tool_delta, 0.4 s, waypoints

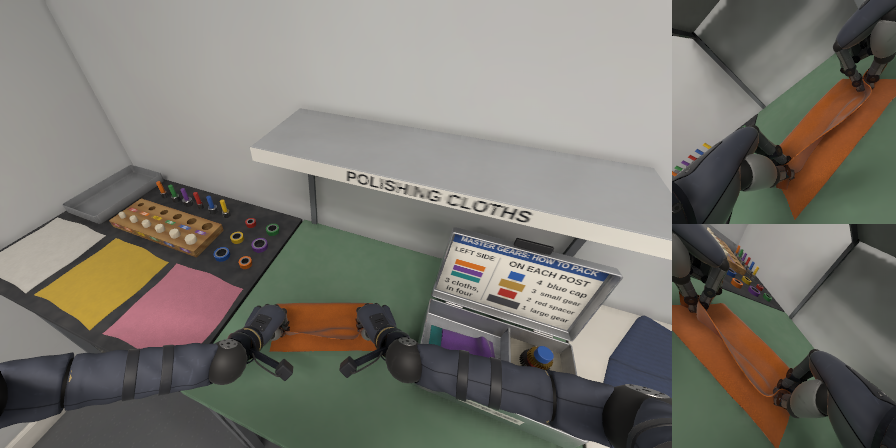R 68 695 358, -7 97 24, -27 -25 93, 0, tips 15 41 125, 22 50 126, 6 47 125, -10 43 56, -22 42 51. L -134 694 355, 8 97 25, -30 26 -92, 0, tips 17 -44 125, 24 -51 126, 6 -46 125, -10 -43 56, -22 -41 51. Head 0 43. Camera 721, 0 68 73, 100 0 0

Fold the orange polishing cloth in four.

R500497498500500500537t500473499i503531501m501532500r500498507l501498506 L501502499500500500536t498529500i501470502m501467501r500502506l501502505
